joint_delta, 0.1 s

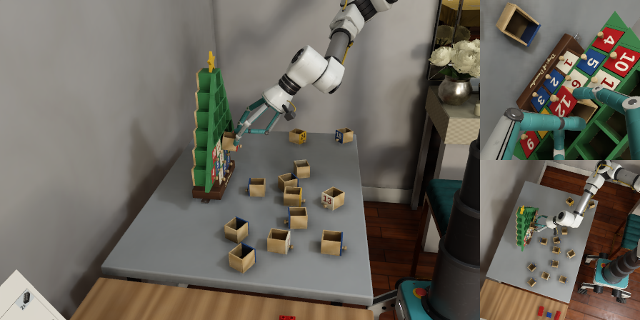R joints 62 38 -102 102 15 -62 90, 663 -104 145, 65 2 -76, 76 5 65, 44, tips 0 30 179, 26 11 201, -24 12 202. Torso joints 522. Camera 515 976 653, 12 -88 -47, -99 -12 -5

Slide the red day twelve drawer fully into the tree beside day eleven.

R535461514467619463485485t500500500i491499498m508499499
